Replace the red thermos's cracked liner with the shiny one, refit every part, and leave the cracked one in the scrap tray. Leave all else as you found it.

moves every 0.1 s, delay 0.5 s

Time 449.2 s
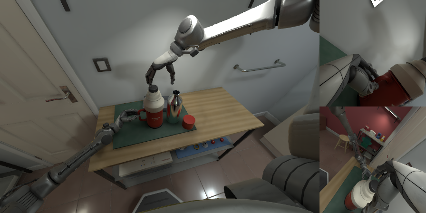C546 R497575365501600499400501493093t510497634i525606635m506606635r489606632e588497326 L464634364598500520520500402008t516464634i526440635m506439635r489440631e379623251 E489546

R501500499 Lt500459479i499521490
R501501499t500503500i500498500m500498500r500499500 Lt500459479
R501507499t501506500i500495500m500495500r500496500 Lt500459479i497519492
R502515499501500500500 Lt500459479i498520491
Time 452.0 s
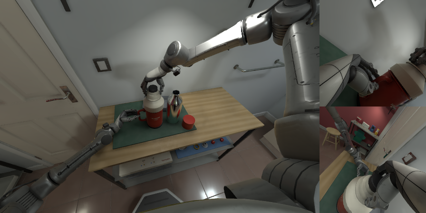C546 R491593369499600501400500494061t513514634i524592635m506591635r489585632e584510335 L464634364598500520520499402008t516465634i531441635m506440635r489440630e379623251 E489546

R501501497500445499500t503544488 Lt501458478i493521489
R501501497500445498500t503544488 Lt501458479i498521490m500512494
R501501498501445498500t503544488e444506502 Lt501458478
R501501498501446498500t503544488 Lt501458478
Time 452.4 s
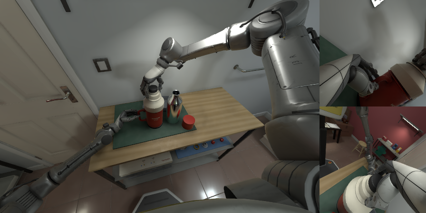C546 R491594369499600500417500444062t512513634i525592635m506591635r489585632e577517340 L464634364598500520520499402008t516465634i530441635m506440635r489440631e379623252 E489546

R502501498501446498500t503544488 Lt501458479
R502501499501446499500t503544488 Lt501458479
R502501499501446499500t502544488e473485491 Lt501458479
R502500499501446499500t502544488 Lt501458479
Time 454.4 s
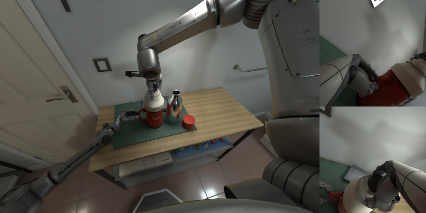C546 R491593369501600500496500600062t512513634i525591635m506591635r489584632e569498333 L464634364598500520520500402008t516464634i527440635m507440635r489440631e379622252 E489546

R499499499499495501500t501544487 Lt501458478i491520490
Rt501544487 Lt501458479
Rt501544487 Lt502458478r500504498
Rt500534493i498479498m500488498 Lt501458479
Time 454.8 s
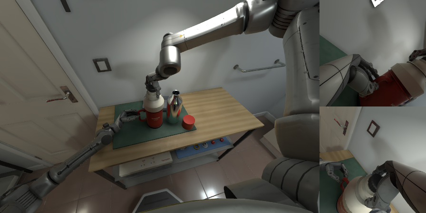C546 R491593369501600501435500576062t512513634i526591635m507591635r489584632e584505332 L463634364598500520520499402008t516465634i530441635m506440635r489441631e378622252 E489546

Rt500512499i499493500m500496500 Lt501458479
R500500498500502500500t500499500i500501500m500501500 Lt501458479i499521490
R500500498500504500500r500501500 Lt501458479
R500499498500507500500i500501500m500501500r500502500 Lt501458479
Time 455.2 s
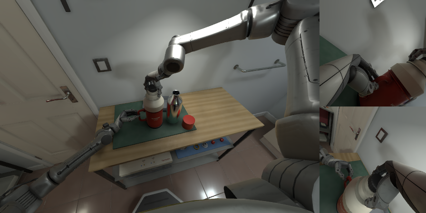C546 R491593369500600501428500569062t512513634i526591635m507591635r489584632e586507332 L464634364598500520520500402008t516464634i523440635m506440635r489440631e378622252 E489546

R500500498499515500500t500501500i500501500m500501500e485489500 Lt501458479
R500500498499525500500t500499500i500503500m500503500r500504500 Lt501459479
R500499499500538500500t499495500i500507500m500507500r500509500 Lt501459479
R500498499501548500500t498491500i499510500m500511500r500512500 Lt500459479
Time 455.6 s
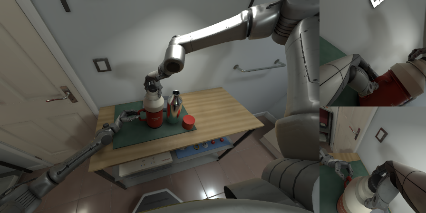C546 R491593369500600501429500570065t512510634i526592635m507592636r489585632e586506332 L464634364598500520520500402008t516464634i522440635m506439635r489440631e378622252 E489546

R500498500501552499500i499509500m499510500r500512500e446487503 Lt500459479
R500499500501553499500i499504500m499505500 Lt500459479
R500499499501553499500t500499500i499500500m499500500 Lt500458479
R501499499500553499500i500498500m500497500 Lt500459479
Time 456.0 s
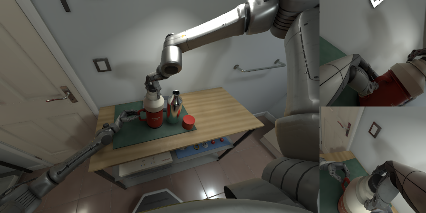C546 R491593368500600499452501588069t512509634i526595635m507595635r489588632e577500332 L464634364598500520520500402008t516464634i523440635m506439635r489440631e378622252 E489546

R501499499500553499500t500501500i500497500m500497500 Lt500459479
R501499499500553499500i500497500m500497500e461516505 Lt500459479
R501499498500553499500 Lt500459479
R501499498500553500500 Lt499459479
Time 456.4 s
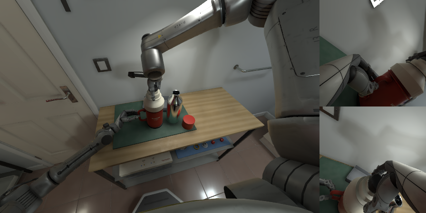C546 R491593369499600500527500596088t510501634i525604635m506605636r489601632e556497334 L464634364598500520520500402008t516464634i523440635m506439635r489440631e379622252 E489546

R501500499500552500500 Lt499459479
R502500499499553500500 Lt499459479
R502500499499553501500 Lt499459479
R502500499500552501500e501525509 Lt499459479
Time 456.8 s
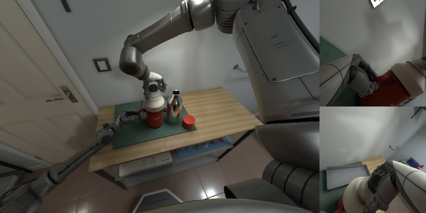C546 R491593369500600501588500548084t511501634i525601635m506601636r489601632e540503336 L464634364598500520520500402008t516464634i523440635m506439635r489440631e379622252 E489546

R502500499500552500500 Lt499459479
R501499499500553500500 Lt499459479r500504499
R501499499500552501500 Lt499459479
R502499499500552502500e532510507 Lt499459479
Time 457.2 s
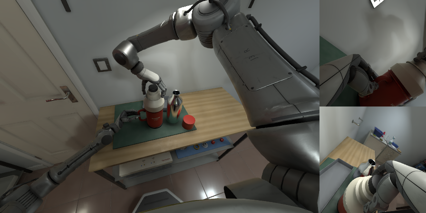C546 R491593369500600500596500471083t511501634i525601635m506601636r489601632e536514340 L464634364598500520520500402008t516464634i523440635m506439635r489440631e379622252 E489546

R503499499500552502500 Lt498459479
R503499499500553501500 Lt498459479r501505498
R502499499500553501500e547497498 Lt498459479
R501499499500553502500 Lt498459479
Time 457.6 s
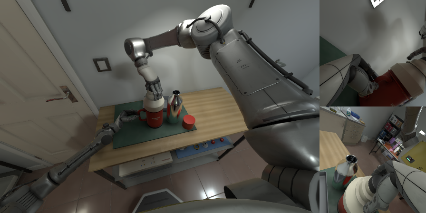C546 R491592369501600501547500412083t511501634i525601635m506601636r489601632e543522343 L464633364598500520520500402008t516464634i523440635m506439635r489440631e380623251 E489546

R502499499500553502500e548487489 Lt498459479r500504498
R502498499500553502500 Lt498459479
R501498498501553502500 Lt498459479
R501498498501551502500 Lt498459479
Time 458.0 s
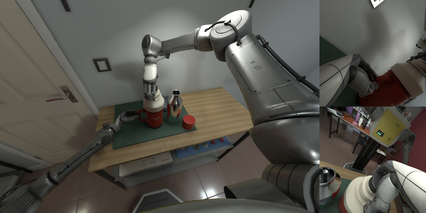C546 R491593369501600501480501402083t511501634i525601635m506601636r489601632e556522344 L464634364598500520520500402008t516464634i523440635m506439635r489440631e379622251 E489546

R501498499501542502500 Lt498459479r500503499
R500498499500531502500 Lt497459479
R500498499500517501500 Lt497459479i499520491
Lt497459479
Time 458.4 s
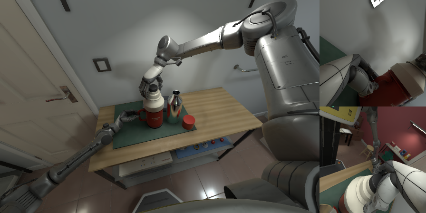C546 R491593369502600500411501454083t511501634i525601635m506601636r489601632e580513337 L464634364598500520520500402008t516464634i523440635m506439635r489440630e379622252 E489546

Lt497459479
Lt497459479i492517492
R501499498 Lt497458479
Lt498458479i491517492
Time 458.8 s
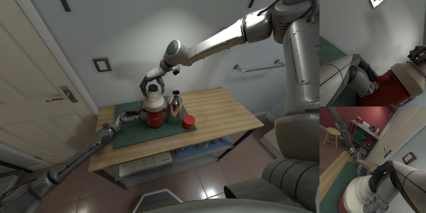C546 R491593369500600499400500509083t511501634i525601635m506601636r489601632e584504332 L464634364598500520520500402008t516464634i523440635m506439635r489440631e379622252 E489546

R500499498 Lt498458479i493519491
R500499498 Lt498459479r500504499
Lt498459479i495520490
Lt498459479i492519491
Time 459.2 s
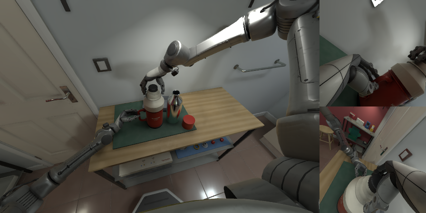C546 R491593369500600500401500511083t511501634i525601635m506601636r489601632e584503331 L464634364598500520520499402008t516464634i529440635m506440635r489440631e379623251 E489546

Lt498458479
Lt498459479i494520491
Rt501504500i500497500m500497500r500498500 Lt498459479i499522490r500505498
Rt501505500i500495500m500495500r500496500 Lt498459479
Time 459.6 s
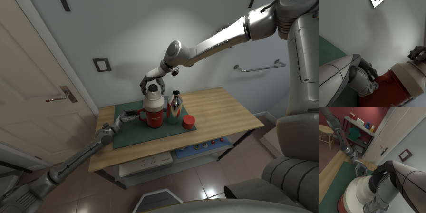C546 R491593368500600500401500511083t511501634i525601635m506601636r489601632e584503331 L464634364598500520520500402008t516464634i529440635m506439635r489440631e379623252 E489546

R501499500500499500500t501505500i500495500 Lt497459479i503522490
Rt501505500i500495500m500495500r500496500 Lt497459479
R501499499501499500500t501505500i500495500m500495500r500496500 Lt497459479i500521490
Rt501505500i500495500m500495500r500496500 Lt497459479i495519491r500504499
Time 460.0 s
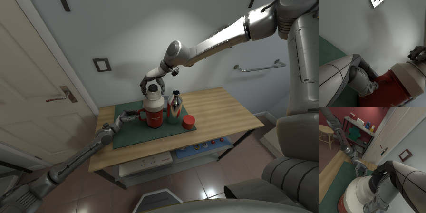C546 R491593368500600500401500511083t511501634i525600635m506601636r489601632e584503332 L464634364598500520520500402008t516464634i518440635m506439635r489440631e379623252 E489546

R500499499500499500500t501505500i500495500m500495500r500496500 Lt497459479i493518492
R500499499t501505500i500501500m501500500r500496500 Lt497458479
R501499499500498500500t501516499i500492500m500496499r500494500 Lt497459479i495520491r500505498
R501499498500495500500t502532495i499482498m500491498 Lt497459478
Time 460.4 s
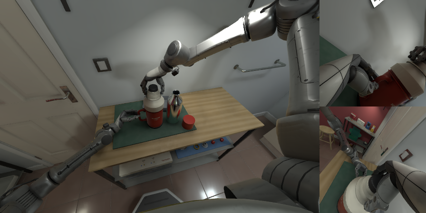C546 R491593369500600500400500510071t512507634i525594635m506595636r489597632e584504331 L464634364598500520520500402008t516464634i528440635m506439635r489440631e379623251 E489546

R500499498500486500500t504544489i499473496m500485497 Lt497459479
R500499499500475500500t504543489 Lt498458479i489518491r500504499
R500499499500464500500t504544488i498472495m500484497r500497500 Lt498458479
R500499499500455500500t504544488m500483497 Lt498457478i490519490
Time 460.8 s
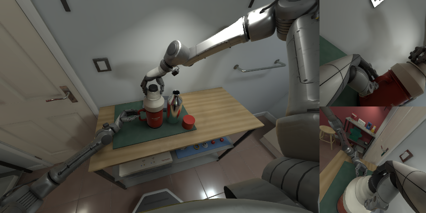C546 R491593369500600500400500508065t512510634i525592635m506592636r489592632e584504332 L464634364598500520520500402008t516464634i527440635m506439635r489440631e379623251 E489546

R500499498500451500500t504544488e464522518 Lt498458478
R500499498500450499500t504543488 Lt498458479i494521490
R500499498500449499500t504543488 Lt498458479r500505498
R500499498500449499500t504544488 Lt498458479i500520491
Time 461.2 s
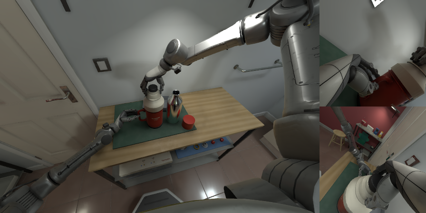C546 R491593369500600500401500487062t513514634i526592635m506592635r489588632e584509334 L464634364598500520520499402008t516465634i532441635m506440635r489440631e379623251 E489546

R501499498500449499500t504544488m500484497 Lt498458479
R501499498500449499500t504544488 Lt498458479
R501499498500449498500t504544488e453501497 Lt498458479i490518491m500511494
R501499498501450498500t504544488 Lt498457478
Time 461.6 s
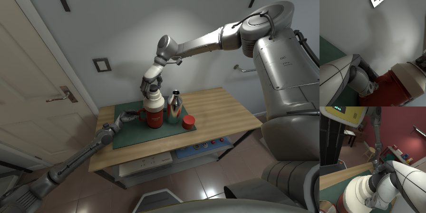C546 R491593369500600501441501419061t513514634i525592635m506592635r489585632e566520342 L464634364598500520520500402008t516464634i521440635m506440635r489440631e379623252 E489546

R502498499501450499500t504544487 Lt498457478i492520490
R502498499500449499500t504544487 Lt498458478
R502498499500449499500t504544487e479483491 Lt498458479
R502498499501449499500t504544487 Lt498458478
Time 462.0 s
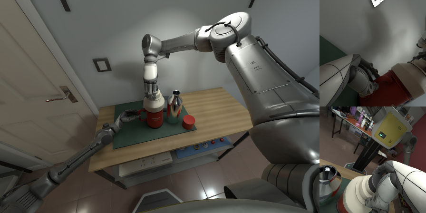C546 R491592369499600500514500401061t513514634i525592635m506591635r489585632e547522344 L464634364598500520520499402008t516465634i531442635m506440635r489441631e380623251 E489546

R502498499501449499500t503544488 Lt498458478
R502498499500450499500t503544487 Lt498458478
R502498499500450499500t503544487 Lt498458478
R502498500500450500500t503544487e514477492 Lt498458478
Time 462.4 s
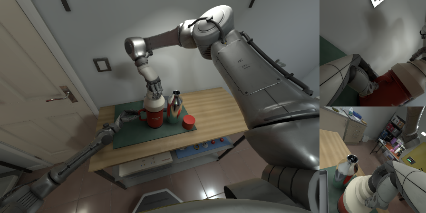C546 R491592369499600500579501438061t513514634i525592635m506591635r489585632e537516340 L464634364598500520520500402008t516464634i525440635m507440635r489440631e380623251 E489546

R502498500500450500500t503544487 Lt498458478
R502498499501449499500t503544487 Lt498458478
R502499499501449500500t503544487 Lt498458478
R502499500501450500500t503544487 Lt498458478
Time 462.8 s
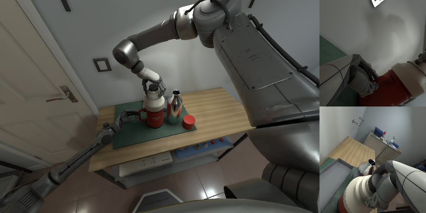C546 R491592369500600500600500501061t513513634i525591635m506591635r489585632e537509338 L464634364598500520520500402008t516464634i525440635m507440635r489440631e380623251 E489546

R502498500501450500500t503544487 Lt498458478
R501498499500450500500t503544487e546501497 Lt498458478
R501498499500450501500t503544488 Lt498458478
R502498499500450501500t503544488 Lt498458478
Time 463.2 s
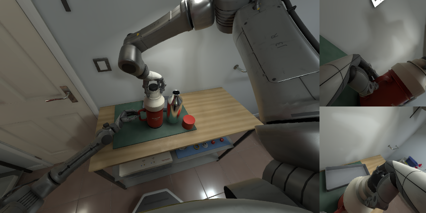C546 R491592369500600500564500577061t513513634i525591635m506591635r489585632e551498334 L464634364598500520520499402008t516464634i525440635m507440635r489440631e380623252 E489546

R502498499500455501500t503544487e543516498 Lt498458478
R502498499500464502500t503544487 Lt498458478
R501497500500478502500t503544487 Lt498458478i496519490
R500494500499491502500t503544487 Lt498458478
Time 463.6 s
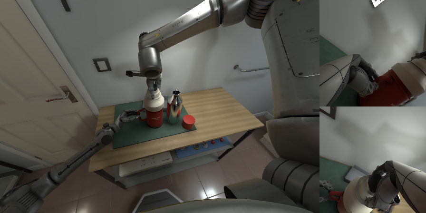C546 R491592369501600500502500600061t513514634i526591635m506591635r489585632e565497333 L464634364598500520520499402008t516464634i525440635m507440635r489440631e379623252 E489546

R500494499499498501500t503544487 Lt498458478i496519491
Rt503544487 Lt498458478
R500497499t503544487 Lt498458479
Rt503544487 Lt498459479i498520491
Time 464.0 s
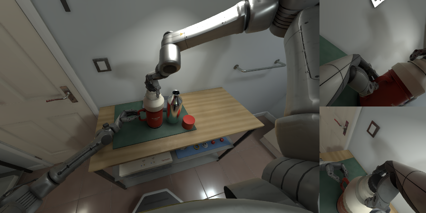C546 R491592368501600501436500577061t513514634i526591635m506591635r489585632e584504332 L463634364598500520520499402008t516464634i525440635m507440635r489440631e379623251 E489546

Rt503544487 Lt498459479
Rt503544487 Lt498459479
Rt503544487 Lt498459479
R500495498t503544487 Lt498459479
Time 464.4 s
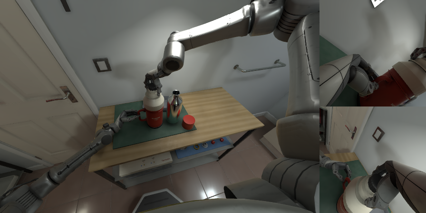C546 R491590369500600500433500574061t513514634i526591635m506591635r489585632e586505331 L464634364598500520520500402008t516464634i523440635m507439635r489440631e379622252 E489546

R500490498500501501500t503544487 Lt498459479
R501483498500507501500t503544487 Lt498459479
R501476499500512500500t503544487 Lt498459479
R500465498500514500500t503544487e490478490 Lt498459479
R499456498500515500500t503544487 Lt498459479
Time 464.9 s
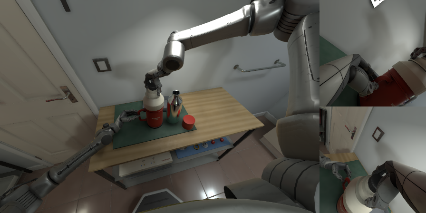C546 R491589369500600500433500574061t513514634i526591635m506591635r489585632e586504331 L464634364598500520520500402008t516464634i523440635m507439635r489440631e379622252 E489546

R497455500501515499500t503544487 Lt498459479
R493460503500514499500t503544487 Lt498459479
R479471510500514500500t503544487 Lt498459479
R466482516500514500500t503544487 Lt497459479
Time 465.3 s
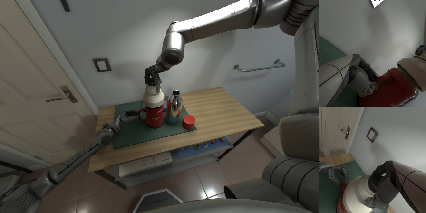C546 R491579369499600500445500583061t513514634i526591635m506591635r489585632e585498328 L464634364598500520520500402008t516464634i523440635m507439635r489440631e379623251 E489546

R457493520500514500500t503544487e441496509 Lt497459479
R454503522501515500500t503544487 Lt497459479
R458516520501515500500t503544487 Lt497459479
R464529517501514500500t503544487 Lt497459479
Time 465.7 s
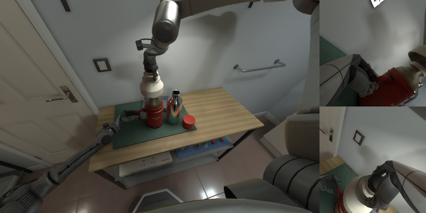C546 R486563371500600500464500593061t513514634i526591635m506591635r489585632e577489325 L464634364598500520520500402008t516464634i523440635m507439635r489440631e379623252 E489546

R470538514501514500500t503544487 Lt497459479i498519491
R474542513502514501500t503544487 Lt497459479
R477545512502514501500t503544487 Lt497459479i500520491
R478546511501514500500t503544487i497472495 Lt497459479i503521491
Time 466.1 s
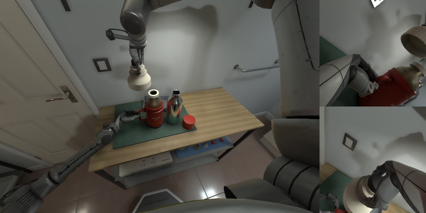C546 R468564381500600499486501599061t513514634i526591635m506591635r489585632e552489329 L464634364598500520520500402008t516464634i523440635m507439635r489440631e380623251 E489546

R479548510501515500500t503544487 Lt497459479
R482549508501515500500t503544487m501484497 Lt497459479i500520491
R487550506501514501500t503544487 Lt496459479i499519491r499506498
R491551505501514501500t503544487 Lt496459479
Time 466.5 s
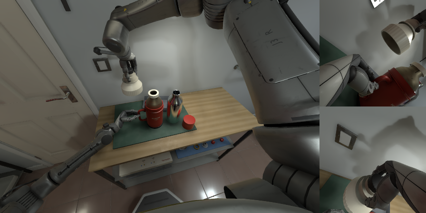C546 R456579386500600500505500600061t513514634i526591635m506591635r489585632e536497332 L464634364598500520520500402008t516464634i518440634m506440635r489440631e380623251 E489546

R496552502501514500500t503544487 Lt496459479
R499553500501514500500t503544487 Lt496459479i497517492
R501551499501514500500t503544487 Lt496458479
R501545499501514500500t503544487 Lt496459479
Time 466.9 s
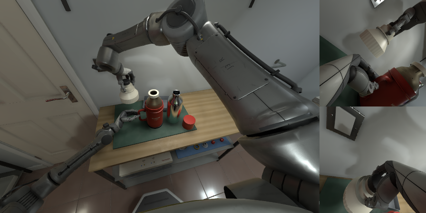C546 R447600391500600499527500596061t513514634i525592635m507591635r489585632e518514333 L464634364598500520520500402008t516464634i523440635m507439635r489440631e380623251 E489546

R502534499501511500500t503544487 Lt496459479i497518492
R502522498500507501500t503544488 Lt496459479
R503510498500504501500t503544488e495521496 Lt496459479
Rt503544487e498512498 Lt496459479i500520491r501507497e496494506
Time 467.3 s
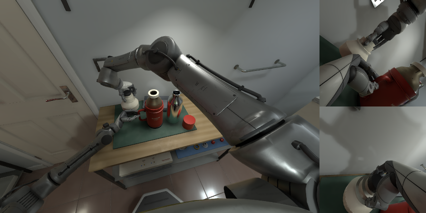C546 R445623392500600500547500588061t513514634i525591635m507591635r489585632e506534333 L464634364598500520520500402008t516464634i525440635m507439635r488440631e380623251 E489546

R503498499501500500500t503544487 Lt496459479
Rt503544487 Lt496459479i498518492
Rt503544488 Lt496458479i492512495r500505498
Rt503544488 Lt496458479i492513495
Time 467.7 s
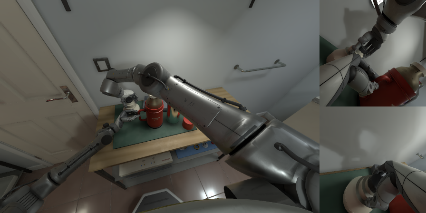C546 R445638392499600500560501580061t513514634i525591635m507591635r489585632e499553329 L464634364598500520520500402008t516464634i521440635m507439635r488440631e380623252 E489546

Rt503544487 Lt496459478i495517492
Rt503544487 Lt496459479i496518492
R503498500t503544487 Lt496459479i496519491
Rt503544488 Lt496459479i495518492
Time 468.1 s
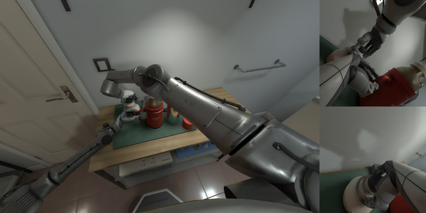C546 R445637392499600500560500580061t513514634i525591635m507591635r489585632e499553329 L464634364598500520520500402008t516464634i527440635m507440635r489440631e380623251 E489546

Rt503544488 Lt496459479
Rt503544488 Lt496459479
Rt503544487 Lt496460479i496519491
Rt501523496i499486499m500492499 Lt496478492i499510496m499507497r500503499
R502498498500499500500t500500501i500499500m500499500 Lt500501500i501500500m500501500r500501500
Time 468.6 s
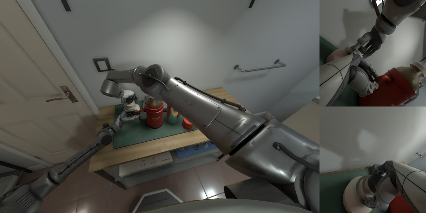C546 R445637393500600500560500580061t513514634i525591635m507591635r489585632e499553329 L464634364598500520520500402008t516464634i528440635m507439635r489440631e380623251 E489546

Rt500499500i500501500m500501500r500501500 Li501499500m500499500r500499500
Re500508500 Li500499500
R502497498t500501499i500501500m500501500r500502500 Lt500499500i500499500m500499500r500498500
R502495499i500501500m500501500r500502500 Lt500500499i501499500m500499500r500498500
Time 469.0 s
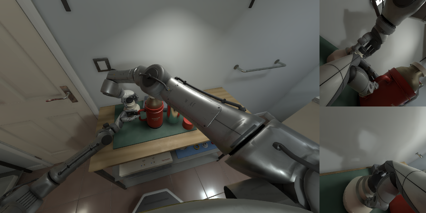C546 R445637393499600500560500580061t513514634i525591635m507591635r489585632e499553329 L464634364598500520520500402008t516463634i523439635m507439635r489440631e380623252 E489546

R501487499t499497500i500505500m500505500r500506500e502500501 Lt500503499i501495500m500494500r500494500
R501476498t499492500i499508500m500508500r500510500 Lt499506500i500491500m500490500r500490500
R505464497t498489500i499510500m500510500r500512500 Lt499508500i500490500m500490500r500489500
R510455494t499492500m500508500r500510500 Lt499504501
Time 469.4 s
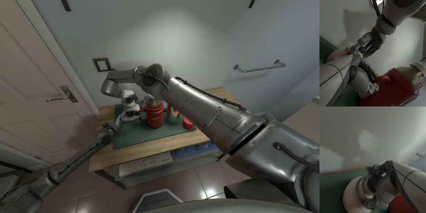C546 R445637393500600500559500580066t512511634i526593635m507593635r489586632e500553330 L464634364598500520520500402012t516466634i525438635m507438635r489439631e380623251 E489546

R517452491t499497500i500503500m500504500 Li500497500
R522453488i500499500m499500500
R525454487t500501500i500498500m500498500 Lt500499500
R527456485i500497500m500497500
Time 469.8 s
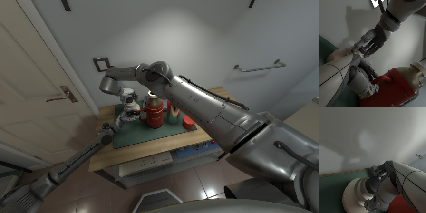C546 R445630393500600500559500580077t511506634i525599635m507599636r489594632e503546332 L464633364598500520520500402023t515470634i525431635m507430635r489431631e380623251 E489546

R529457484m500497500
R531459484
R534464483499501499500i500499500
R539472480
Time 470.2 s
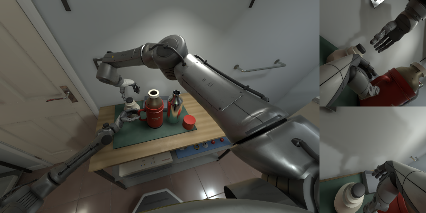C546 R451612390499600501559500580087t510500634i525604635m507604636r489601632e512532336 L464633364598500520520500402030t515473634i525427635m507426635r489426631e380623251 E489546

R543482477
R546492476
R544498477
R538500480
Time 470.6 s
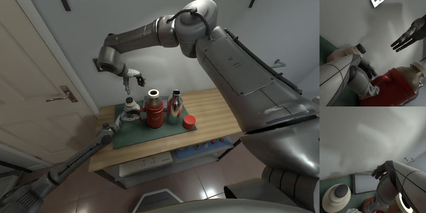C546 R463594383499600501559500581084t510501634i525601635m507601636r489601632e527515337 L464633364598500520520500402030t515472634i525427635m507426635r489426631e380623251 E489546

R526500486
R512500493
hold
hold
